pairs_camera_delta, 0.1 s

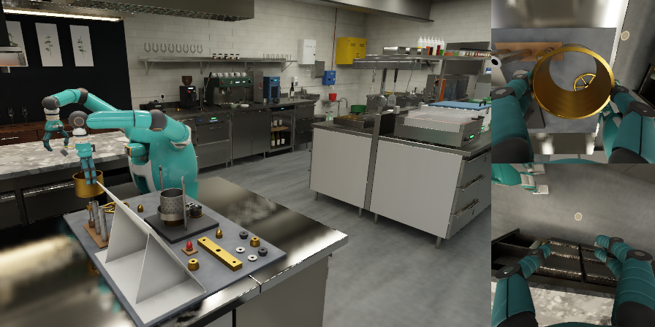R -1019 -91 1760, -1 96 29, -56 24 -79, 67, tips 0 -43 145, 12 42 146, -12 41 147. L -647 55 1331, 0 95 30, -60 -24 76, 101, tips 0 59 146, 12 -59 147, -12 -59 147. Base. Camera 658, 0 -95 -30

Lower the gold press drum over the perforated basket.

R: position x=+0 y=+0 z=+0 grip=+1 thumb thumb_x=+0 thumb_y=+0 thumb_z=+0 index index_x=+0 index_y=+0 index_z=+0 middle middle_x=+0 middle_y=+0 middle_z=+0 | L: position x=+39 y=-22 z=-22 rotation rx=+0.0 ry=-4.8 rz=-1.5 grip=-15 thumb thumb_x=+0 thumb_y=-37 thumb_z=-2 index index_x=+0 index_y=+33 index_z=-1 middle middle_x=+0 middle_y=+33 middle_z=-1 | base forward=+0 left=+0 turn_left=+0.0
